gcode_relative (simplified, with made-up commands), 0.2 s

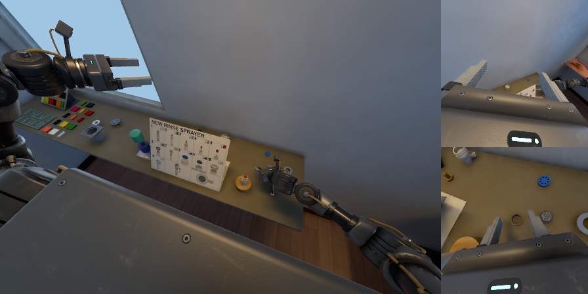R 537 -58 900, 58 39 -71, 55 -83 0, 55. L 446 396 1381, 79 -57 -25, -59 -81 -2, 110. Camera 119 25 1602, 55 20 -81, 34 -94 0

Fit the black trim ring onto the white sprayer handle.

T1 G91 G1 X5.0 Y3.5 Z-18.2 A-0.1 B0.2 C0.0 S47.3
